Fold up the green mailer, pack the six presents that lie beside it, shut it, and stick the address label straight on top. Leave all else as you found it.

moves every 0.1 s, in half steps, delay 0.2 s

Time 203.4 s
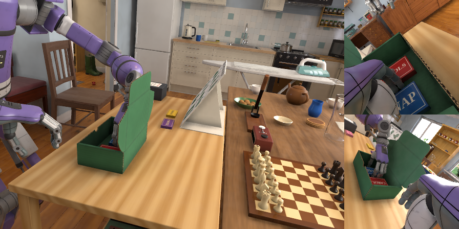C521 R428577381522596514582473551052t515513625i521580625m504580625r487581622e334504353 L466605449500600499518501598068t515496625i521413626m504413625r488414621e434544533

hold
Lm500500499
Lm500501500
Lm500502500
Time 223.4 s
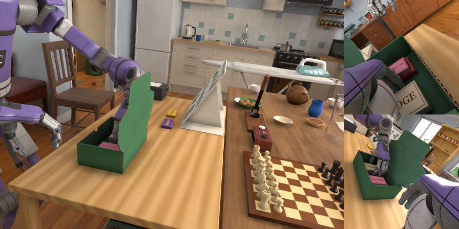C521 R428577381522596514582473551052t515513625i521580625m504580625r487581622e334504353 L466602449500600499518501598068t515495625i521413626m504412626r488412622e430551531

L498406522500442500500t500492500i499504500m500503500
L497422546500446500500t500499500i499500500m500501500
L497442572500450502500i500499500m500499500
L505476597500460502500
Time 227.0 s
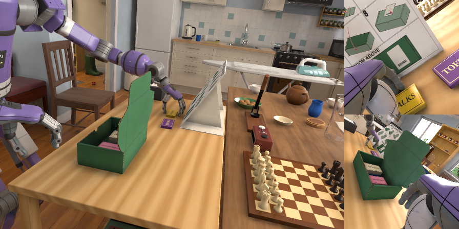C521 R428577381522596514582473551052t515513625i521580625m504580625r487581622e334504353 L513606534500600500402500520056t515490625i521418625m504419626r488419622e420545564

Lt500495500i500505500m500505500r500505500
Li500505500m500505500r500505500
Lt500496500i500505500m500505500r500505500
Lt500501500i500505500m500505500r500505500
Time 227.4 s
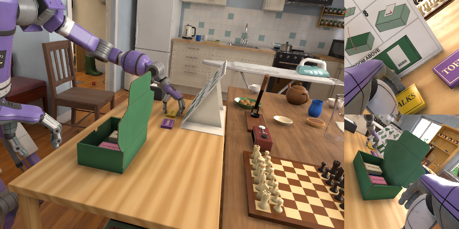C521 R428577381522596514582473551052t515513625i521580625m504580625r487581622e334504353 L513606534500600500402500520045t515484624i521424625m504424625r487425622e420545564

Li500505500m500500499r500501500
Lt500493499i500502499m500501499r500501500
Lt501485498i500503499m500503499r500502499
Lt501479496i500507498m500505499
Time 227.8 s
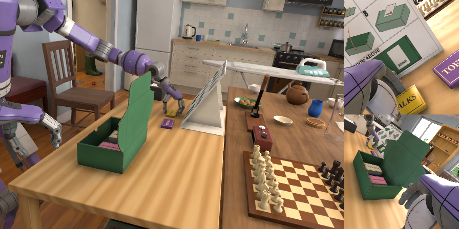C521 R428577381522596514582473551052t515513625i521580625m504580625r487581622e334504353 L513606534500600500402500520043t515486625i521428626m504427625r487428622e420545564

Lt501482497i499509499
L500498500t500482497i499510498m500506499
L500492500
L500482500i500510498
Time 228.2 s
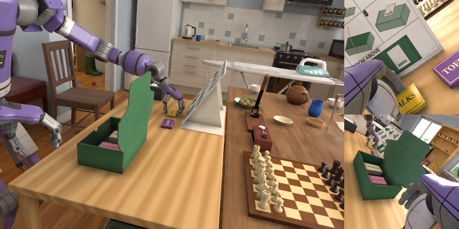C521 R428577381522596514582473551052t515513625i521580625m504580625r487581622e334504353 L513606534500600500402500520040t516482624i521427625m504427625r487428621e420545564

L500462500
L500450500
L500462500
hold
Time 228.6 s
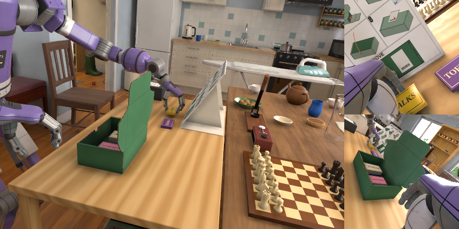C521 R428577381522596514582473551052t515513625i521580625m504580625r487581622e334504353 L513601534501600500402501520040t516483624i521427625m504428625r487428621e420544566

L500498500500500500500
hold
L498492498500502500500
L487456481500516500500t499482496
L473416458500532500500
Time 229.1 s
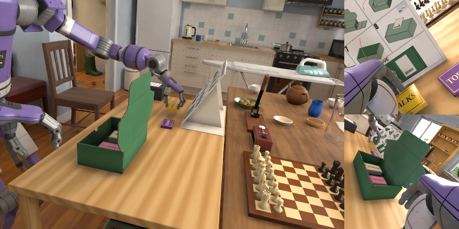C521 R428577381522596514582473551052t515513625i521580625m504580625r487581622e334504353 L513597534501600500402501520040t516483624i521427625m504428625r487428621e420542567

L455416433500538500500e498468524
L440436410500540500500e499478516
L431452399500538502500
L429458397500536502500
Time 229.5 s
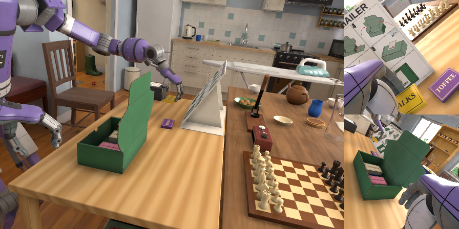C521 R428577381522596514582473551052t515513625i521580625m504580625r487581622e334504353 L508584526501600500408501538040t515482624i521427625m504428625r487428621e420538571

L427458399500534502500
L423456398500534502500
L425456402498534502500
L423454400498534502500
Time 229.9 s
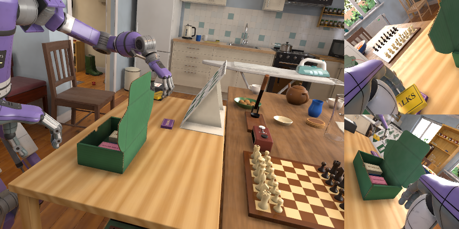C521 R428577381522596514582473551052t515513625i521580625m504580625r487581622e334504353 L493574504501600500421501561040t515482624i521427625m504428625r487428621e421537571

L427462399500534502500
L435470395500536500500
L444484386500540500500e537506428
L452496378500540502500
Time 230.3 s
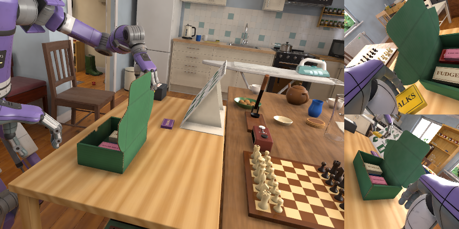C521 R428577381522596514582473551052t515513625i521580625m504580625r487581622e334504353 L477565483501600500438501578040t515482624i521427625m504428625r487428621e425538564

L461508375500540502500t499482497m501507498r501502500
L469520375498540500500
L474534380498542500500
L480552388498542500500
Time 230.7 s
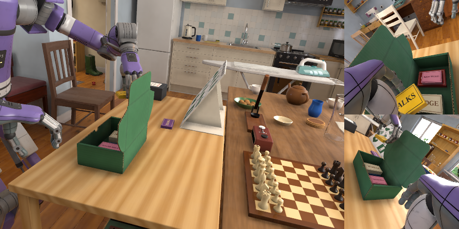C521 R428577381522596514582474551052t515513625i521580625m504580625r487581622e334504353 L467564458500600500463500593040t515482624i521427625m504428625r487428622e433540546

L483578405498542500500
L487596427500542500500
L493598455500536498500
L498590478498528498500
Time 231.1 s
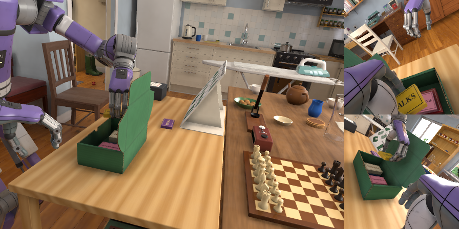C521 R428577381522596514582474551052t515513625i521580625m504580625r487581622e334504353 L462575434500600500494500600040t514483624i521428625m504428625r488428622e435543524

L499570492498518500500
L500546498498512500500t500486498i500506499m500505499
L500522500t500495500i500502500m500502500r500501500
Lt500501500i500499500m500499500r500499500
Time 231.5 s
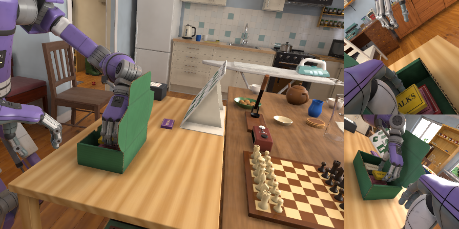C521 R428577381522596514582474551052t515513625i521580625m504580625r487581622e334504353 L461594427500600500516500599040t514483624i521428625m504428625r488428622e432548515

Lt500501500i500499500m500499500r500498500
Lt500501500i500498500m500498500r500498500
Lt500502500i500498500m500497500r500497500
Lt500505500i500494500m500493500r500493500
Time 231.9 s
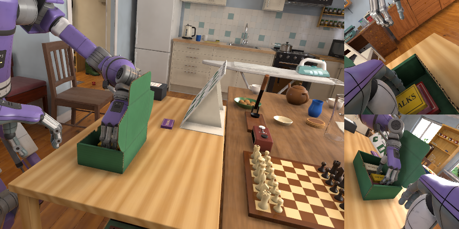C521 R428577381522596514582473551052t515513625i521580625m504580625r487581622e334504353 L461597427500600499519501598044t514485625i521426625m504426626r488426622e431548514

Lt500506500i500492500m500492500r500491500
Lt500503500r500494500
hold
Lt501499500
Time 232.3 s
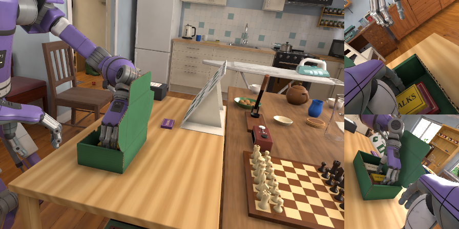C521 R428577381522596514582473551052t515513625i521580625m504580625r487581622e334504353 L461597427500600499518501598054t514489625i521420626m504420626r488419622e431548514

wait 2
L501448510500478500500
L502400526500454500500t500503500i500497500m500497500r500497500
L504398562500446500500t500506500i500493500m500493500r500493500e518480587
L504430592500450500500i500494500m500494500
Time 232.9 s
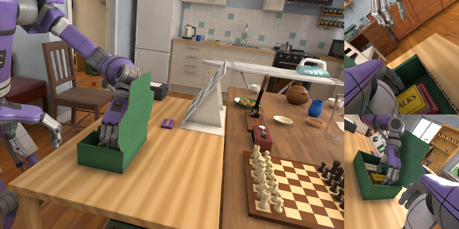C521 R428577381522596514582473551052t515513625i521580625m504580625r487581622e334504353 L461593428500600499513501599057t515489625i521417625m504417626r488417622e432548516

L508460617500454502500
L513480625500456502500
L519492628502452502500
L524496618502448502500
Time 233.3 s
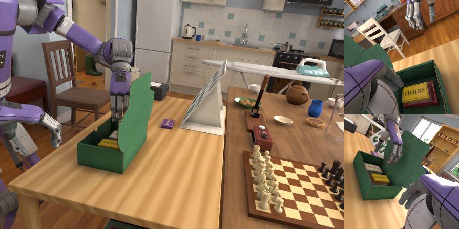C521 R428577381522596514582473551052t515513625i521580625m504580625r487581622e334504353 L462576445501600499476502597069t515495625i521411626m504411626r488410622e433546537

L530498612502444502500
L535500603500442500500
L549506596500442500500
L566512587502444500500
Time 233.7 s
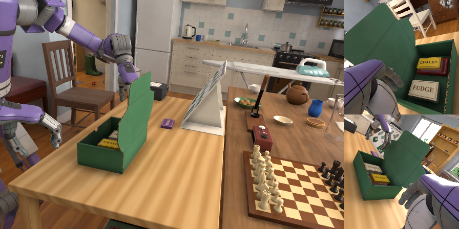C521 R428577381523596514582473551052t515513625i521580625m504580625r487581622e334504353 L467575471500600499441501581070t515495625i521411626m504411626r488410622e425544558

L589522578502448500500
L602530565500454500500e507498490
L609538552500460500500e518502473
L609546540502466500500
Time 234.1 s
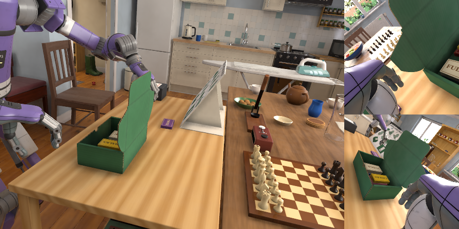C521 R428577381522596514582473551052t515513625i521580625m504580625r487581622e334504353 L481577490501600499414501550070t515495625i521411626m504411626r488410622e421543566

L598568531502466500500
L577580521500466498500
L541558511500478498500
L514524503
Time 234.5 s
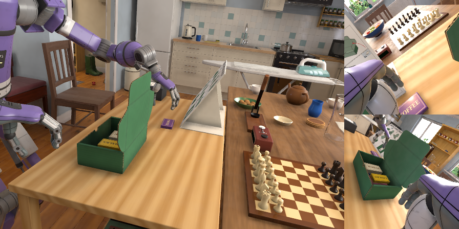C521 R428577381522596514582473551052t515513625i521580625m504580625r487581622e334504353 L503587500499600500403500525070t515495625i521411626m504411626r488410622e425545558

hold
hold
hold
hold
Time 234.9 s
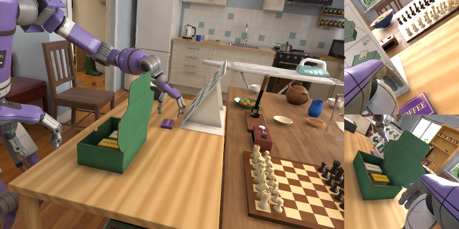C521 R428577381522596514582473551052t515513625i521580625m504580625r487581622e334504353 L509595502500600500401500515070t515495625i521411626m504411626r488410622e425548553

L498520498
L496540498
L496550498
L500544500t500498500i500502500m500503500r500502500
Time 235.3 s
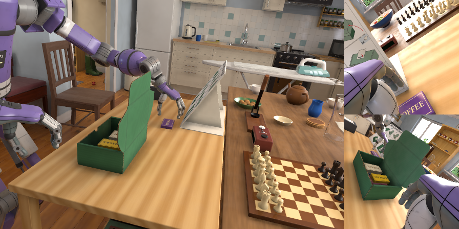C521 R428577381522596514582473551052t515513625i521580625m504580625r487581622e334504353 L508598502500600500401500515070t515495625i521411626m504411626r488410622e425548553

L500532500t500496500i500505500m500505500r500504500
L500516500t500496500m500505500r500504500
L500506500t500496500i500504500m500504500r500504500
Lt500496500m500501500
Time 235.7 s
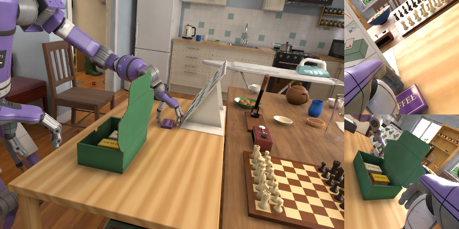C521 R428577381522596514582473551052t515513625i521580625m504580625r487581622e334504353 L508606501500600500401500515064t515493625i521414626m504414626r488413622e424551551

Lt500499500m500501500
Lt500496500i500505500m500505500r500505500
Lt500496500
L500500500i500505500m500505500r500505500
Lt500496500i500505500m500506500r500505500
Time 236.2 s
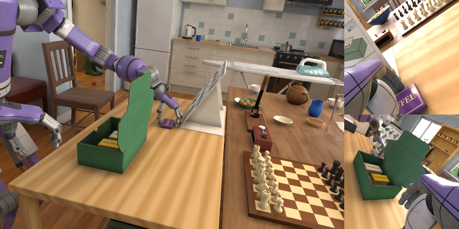C521 R428577381522596514582473551052t515513625i521580625m504580625r487581622e334504353 L508606501500600500401500515056t515489625i521418626m504418626r488417622e424552551

Lt500496500i500505500m500506500r500505500
Lt500499500i500501500m500501500r500506500
Lt500492499i500503499m500501499
Lt500485498i500506499m500503499r500502499
